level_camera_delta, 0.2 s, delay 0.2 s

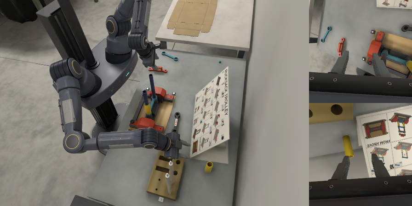R 63 954 417, 72 69 2, 14 -18 97, 47. L -66 773 830, 28 90 34, -8 37 -93, 50. Base. Camera 1095, -8 80 59, 100 10 0

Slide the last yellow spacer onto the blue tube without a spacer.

R554539460480490484500 L546544586509509532500 B500500500
